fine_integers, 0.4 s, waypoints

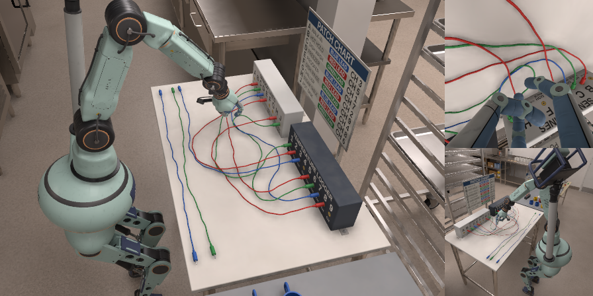R 456 114 84, 32 28 -91, 67 61 42, 28, tips 0 28 103, 17 9 146, -17 9 147. Base. Camera 131 -1050 1037, 18 71 -68, 97 -24 0
45621,11423,8443,11766,26474,5824,2838,0,2815,10288,1712,921,14627,-1666,910,14700,0,0,0

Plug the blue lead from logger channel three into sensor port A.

39389,24462,8156,7389,28679,6395,2860,0,2819,10282,1701,922,14631,-1654,911,14704,-3,0,0
